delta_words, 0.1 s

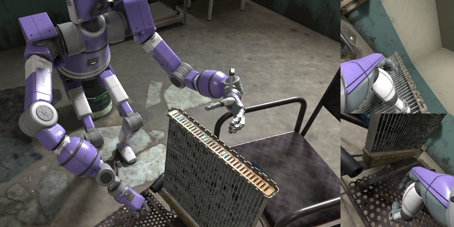R -139 1052 586, 0 100 0, 91 0 -42, 19, tips 16 23 107, 17 71 108, 6 43 74, -10 40 66. L 161 665 710, -76 -11 -64, -65 0 76, 90, tips 15 6 124, 21 -99 125, 4 -99 125, -12 -100 122. Camera 1495, -1 68 74, 100 1 0

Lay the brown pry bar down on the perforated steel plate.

R left 14 up 37 away 16 tipaway 0 open 1t500499500i500499500m500500500r500500499 L right 0 open 1t500500499i500500500m500500501r500500500
